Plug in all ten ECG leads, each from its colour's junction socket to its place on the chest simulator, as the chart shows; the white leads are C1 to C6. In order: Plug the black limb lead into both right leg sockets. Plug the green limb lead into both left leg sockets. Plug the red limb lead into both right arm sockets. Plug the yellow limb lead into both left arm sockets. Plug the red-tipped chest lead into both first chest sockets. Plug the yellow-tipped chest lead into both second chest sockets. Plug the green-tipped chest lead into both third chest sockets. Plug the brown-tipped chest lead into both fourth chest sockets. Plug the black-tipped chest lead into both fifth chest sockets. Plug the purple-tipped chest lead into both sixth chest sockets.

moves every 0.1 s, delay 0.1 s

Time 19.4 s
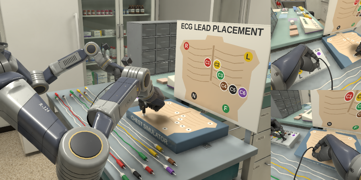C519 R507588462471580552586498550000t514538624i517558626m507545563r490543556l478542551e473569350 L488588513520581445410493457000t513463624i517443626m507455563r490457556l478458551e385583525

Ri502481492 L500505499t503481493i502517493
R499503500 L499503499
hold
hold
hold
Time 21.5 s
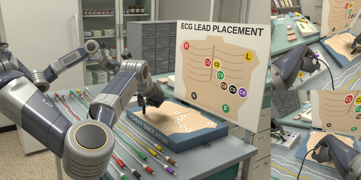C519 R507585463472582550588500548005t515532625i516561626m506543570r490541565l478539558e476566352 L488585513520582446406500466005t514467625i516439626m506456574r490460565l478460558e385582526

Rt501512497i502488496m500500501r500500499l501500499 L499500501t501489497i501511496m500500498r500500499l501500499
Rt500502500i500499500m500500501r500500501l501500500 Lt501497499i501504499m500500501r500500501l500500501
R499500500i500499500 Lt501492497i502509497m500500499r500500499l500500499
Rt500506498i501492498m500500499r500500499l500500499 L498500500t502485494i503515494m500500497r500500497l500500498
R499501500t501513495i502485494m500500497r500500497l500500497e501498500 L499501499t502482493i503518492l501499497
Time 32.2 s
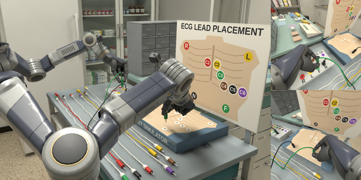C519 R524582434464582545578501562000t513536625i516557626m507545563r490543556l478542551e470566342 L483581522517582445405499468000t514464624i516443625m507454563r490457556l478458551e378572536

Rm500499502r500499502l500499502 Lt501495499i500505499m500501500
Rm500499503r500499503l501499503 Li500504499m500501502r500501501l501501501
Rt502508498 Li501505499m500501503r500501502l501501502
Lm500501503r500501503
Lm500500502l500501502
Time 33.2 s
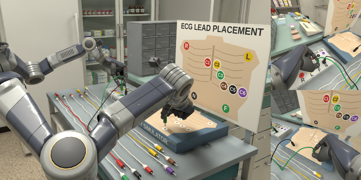C519 R524584434463581545578502562000t514535625i516557626m507544567r490542560l478541554e470567342 L483584522518581444405499468001t514464625i516442626m507456567r490458559l478460554e377573535

R499504500 L499506500
R499504499 L499504500499500500500
R499504500 L498503499
R499503500 L499503499
R499502500 L499502500
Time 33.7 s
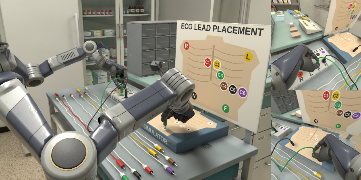C519 R524587434462581545578502562000t514535625i516557626m507544567r490542560l478541554e470567342 L483587522518578440405497468001t514464625i516442626m507456567r490458559l478460554e377576533

R499501499 L499501500
R499501500500500501500
hold
R499500500
hold
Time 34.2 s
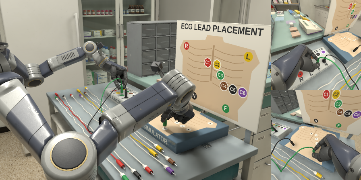C519 R524587434461580545578503562000t514535625i516557626m507544567r490542560l478541554e470568342 L483587522518578440405497468001t514464625i516442626m507456567r490458559l478460554e377576533

Rt500508498
Rm500500501
Rt501510497i502490497m499500500 Lt502493497i501508497
Rt501512496i502489496m500500499r500500498l500500499 Lt502492497m500500499r500500499l500499499
R499501500t501511497m500500497l500501498 L499501500t502491497i501509497m500500498r500499498
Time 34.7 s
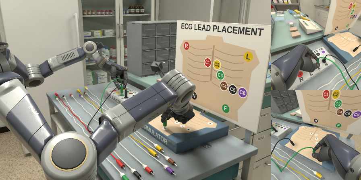C519 R524587434461580545578503562000t513536625i516557626m506544567r490542560l478541554e470568342 L483587522518578440405497468000t514465624i516443626m507456567r490458559l478460554e377576533

R499502500r500501497 L499502500l500499498e499498502
R499503500t501512496m500501498l500501498 L499503499t502490497m500500498
R499504500t502514496i502488496m500501498 L499504499t502488497i502511497r499500498
R499504500t502516495i502486495 L499504499t502486496i502512496m500499498
R499505500t502517494i502484494r499500499 L499505500t501485495i502514495r500499499l500500499
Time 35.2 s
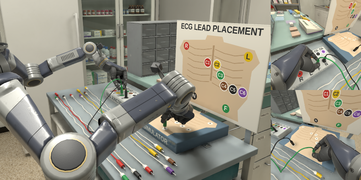C519 R524588434461580546578503562000t514536625i517557626m506545564r490543557l478542552e469568343 L483588522518578440405498468000t515464624i517443626m507456564r490458557l478459552e376576534

Rt502518493i503482493 Lt501483494i502516494
Rt502520493i503481492 Lt502482493i503518493
R499502500t502519493
L500502499
Lt502483494
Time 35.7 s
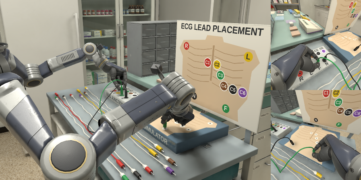C519 R524589434461580546578503562000t514536625i516557626m507545563r489543556l478542551e469569343 L483589522518578440405497468000t515463624i519443626m507455563r490457556l478459551e376576533

hold
hold
R499500500t501511497i502489497 L499500499t501491497i499511496
R499498500t500501500i500499500 L499498499t500499500i500501500
R499495500500499499500t500499500i500501500 L500495499502501500500t500501500i500499500
R498492501500498497500t500498500i499502500 L500492498503502499500t501502500i501497500
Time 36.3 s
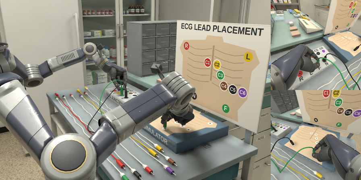C519 R524588434461580545578503562001t513536625i516557626m507545563r489543556l478542551e469568343 L483589522518578440405497468000t514464624i519442626m507455563r490457556l478459551e376576533

R497490501500497497500t501497499i500503499 L500489497504503499500t501502500
R497490501500497497500t501497499 L499489497505502499500
Ri500503500m500500501r500500501l500500501 L499494499503501500500i499498500m500501502r500501501l500501501
R499498500t501499500i500501500m500498504r500499502l501498504 L499498500i498499500m500501505r500500503
Rt501501500m500498505r500498506l501498505 L499499500t500501500i497499499m499500506r500501504l501502505
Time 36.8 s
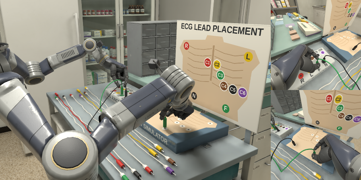C519 R524585435463582544576500565006t514532624i516561626m507545563r490543556l478542552e470567343 L483585521516582445404500471004t515466624i520439626m507455563r490457556l478459551e377573535

Rm500499507r500499504 Lm499500506l501501504
Rm500500506l500500503 Li498500499m500500505r500503504l501502504
Rr500500502l500500502 Lm500501504r500502504l501501503
Rm500500502 Lm500501503r500501504
Rm500501502r500500502l501500501 Lm500500502
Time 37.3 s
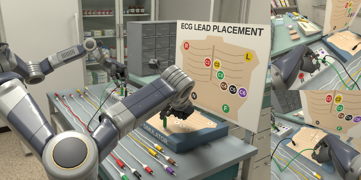C519 R524585435463582544576500565005t515533624i516561626m507543572r490541562l478540557e470567343 L483585521516582445404500472005t515467624i516438625m506456572r490460563l479462557e377573535

Rt500503500i500496500r500499503l501499502 Lt500496500i500503500r500500502l500499502
R499499500t500504500i500495500 Lm500500501
Ri500495500 L500499500t500496500i500504500
Rt501500500i500498499 Li500504500
R499500500t501505499i501493498m500500499r500500499l500500499 L499500500t500496499i500504499m500500499
